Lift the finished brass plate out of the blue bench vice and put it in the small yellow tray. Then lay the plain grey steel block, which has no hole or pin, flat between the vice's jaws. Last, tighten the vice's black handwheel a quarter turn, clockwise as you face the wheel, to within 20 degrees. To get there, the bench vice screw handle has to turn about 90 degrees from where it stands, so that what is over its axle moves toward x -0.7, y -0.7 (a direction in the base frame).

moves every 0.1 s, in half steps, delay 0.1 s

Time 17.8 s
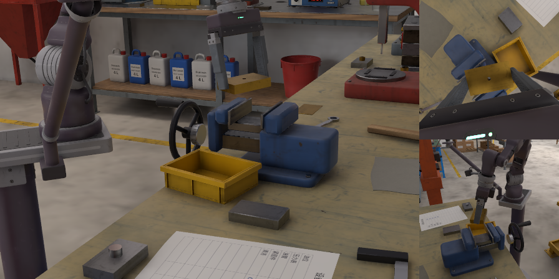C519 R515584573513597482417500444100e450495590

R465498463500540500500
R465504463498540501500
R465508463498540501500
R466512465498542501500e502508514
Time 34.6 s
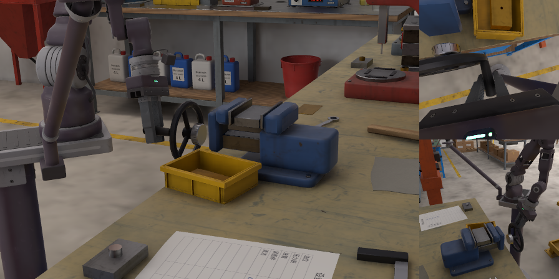C519 R464622591510594468455475414023e440501605

R497524499
hold
hold
hold
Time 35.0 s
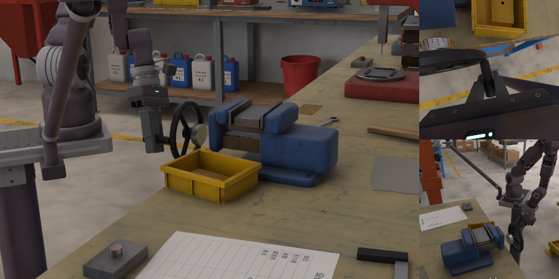C519 R464627590509593464456472415022e440505610

R500500500500500500500
hold
hold
hold
R500500500500500500512
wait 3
R501494502500500500516
R502480506498500501500
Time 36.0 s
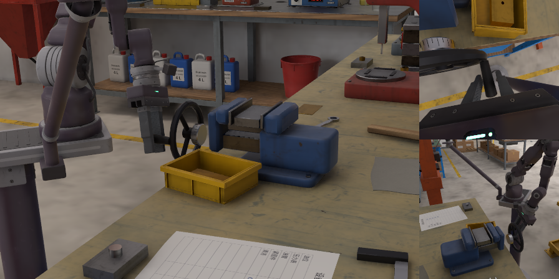C519 R464627590509593464456471415034e440505610

R503460512498500501520
R503436518
R500416522500500500540
R492404523
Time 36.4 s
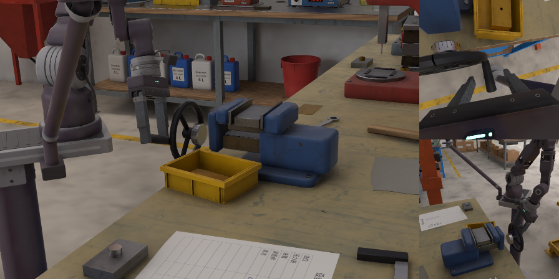C519 R464620592509593464456471415070e441499603

R485398521
R481398521
R478398520
R478406520
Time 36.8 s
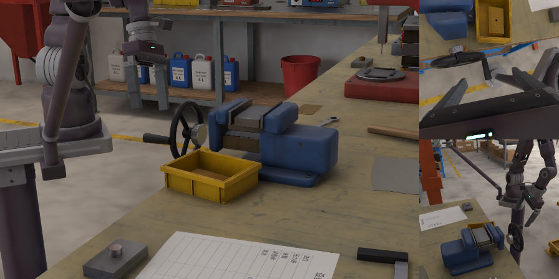C519 R462600596509593464456472415110e436490586

R481416517
R486438513
R490460508
R495482504
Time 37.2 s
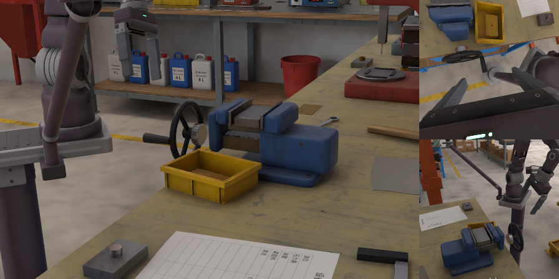C519 R458584600509593464456471415110e432486577

hold
hold
hold
hold
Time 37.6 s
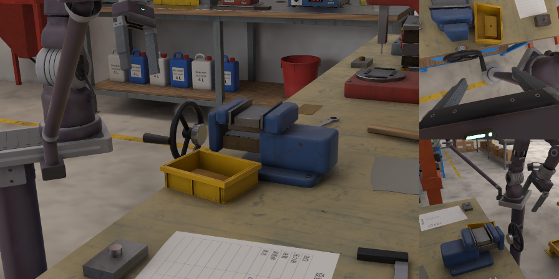C519 R458581600509593464456471415110e431486576

hold
hold
hold
hold
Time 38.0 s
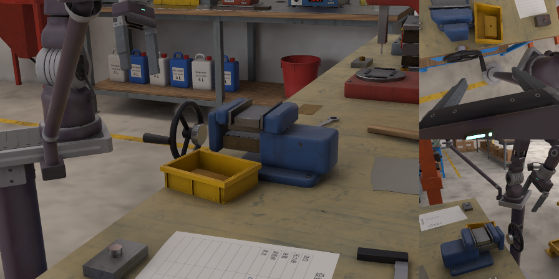C519 R458581600509593464456471415110e431486576

hold
hold
hold
hold
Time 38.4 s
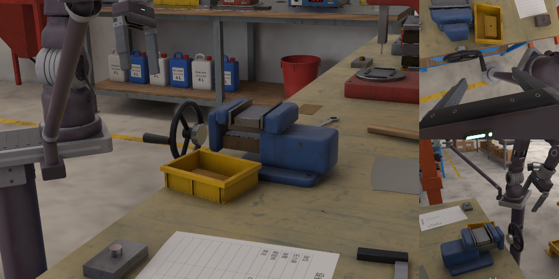C519 R458581600509593464456471415110e431486576

done
